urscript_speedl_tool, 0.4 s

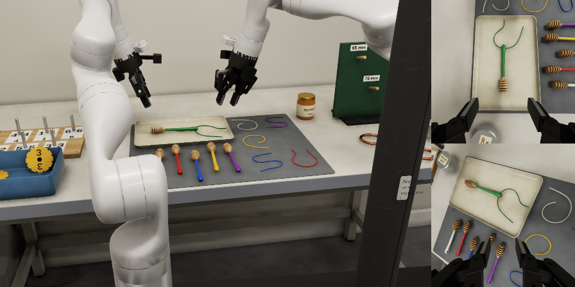R 31 405 1180, -34 94 8, 82 25 52, 42. L -218 422 1237, 34 94 6, 16 1 -99, 79. Camera 1348, -1 42 91, 100 1 0

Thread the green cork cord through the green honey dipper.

speedl(in_tool([0.007, -0.006, -0.029, 0.00, 0.00, 0.00]), a=5) # right
rq_move(0) # right
speedl(in_tool([0.009, 0.003, -0.027, 0.00, 0.00, 0.00]), a=5) # left
rq_move(0) # left
